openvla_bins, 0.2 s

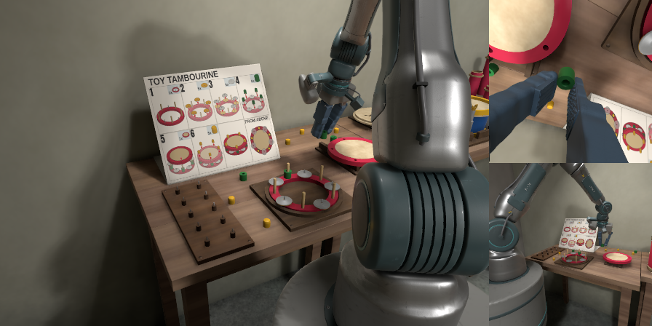R 206 -87 984, -17 76 63, -83 23 -50, 17. Camera 491, -1 -88 -48

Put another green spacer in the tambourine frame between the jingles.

121 146 96 127 114 121 33
